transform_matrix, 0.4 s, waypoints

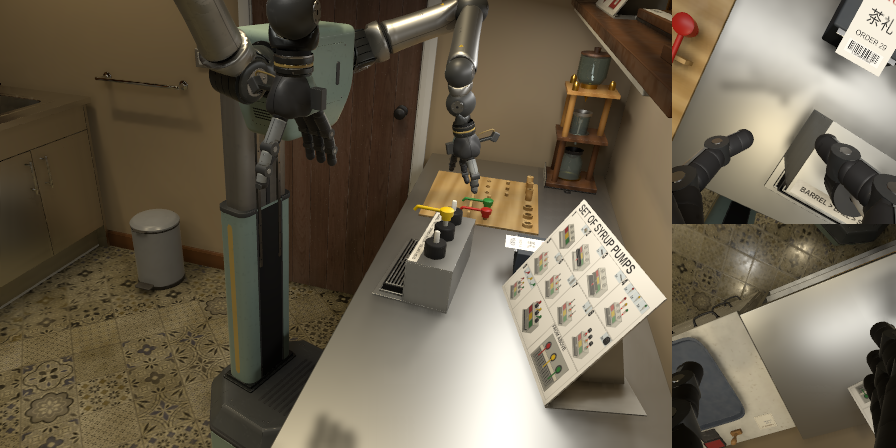R 449 -501 1320, 0 0 -100, 0 100 0, 126, tips 0 -75 145, 23 74 147, 0 74 147, -23 74 147. L 478 246 1066, 19 16 -97, 65 -76 0, 48, tips 0 34 145, 23 -102 129, 0 -32 147, -23 -103 129. Base. Camera 974 -1141 1626, -51 74 -44, 82 58 3
right matrix: -1.000 0.001 -0.002 0.449 0.001 1.000 0.003 -0.501 0.002 0.003 -1.000 1.320; gripper: 0.126; thumb: 0.000 -0.075 0.145; index: 0.023 0.074 0.147; middle: 0.000 0.074 0.147; ring: -0.023 0.074 0.147
left matrix: 0.734 0.651 0.192 0.478 0.630 -0.759 0.163 0.246 0.252 0.002 -0.968 1.066; gripper: 0.048; thumb: 0.000 0.034 0.145; index: 0.023 -0.102 0.129; middle: 0.000 -0.032 0.147; ring: -0.023 -0.103 0.129
base: 0.000 0.000 0.000

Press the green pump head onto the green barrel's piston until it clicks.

right matrix: -1.000 0.000 -0.001 0.449 0.000 1.000 0.001 -0.499 0.001 0.001 -1.000 1.320
left matrix: 0.628 0.768 0.127 0.461 0.754 -0.640 0.147 0.390 0.194 0.003 -0.981 1.021; index: 0.023 -0.102 0.130; middle: 0.000 -0.032 0.146
